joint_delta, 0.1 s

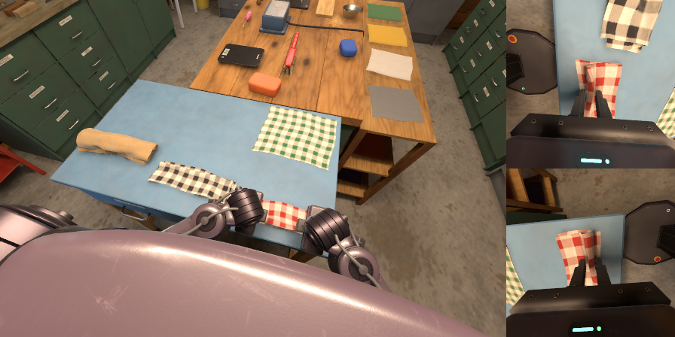R joints -15 28 -39 131 0 -91 -44, 316 -94 905, 26 0 -97, -97 -1 -26, 18. L joints -12 26 -41 129 -6 -92 -37, 316 76 904, 26 1 -97, 97 0 26, 18. Torso joints 822. Base. Camera 119 18 1518, 50 14 -86, 27 -96 0

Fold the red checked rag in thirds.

R485481515503501486479501 L485481515503501485479502 B500500500
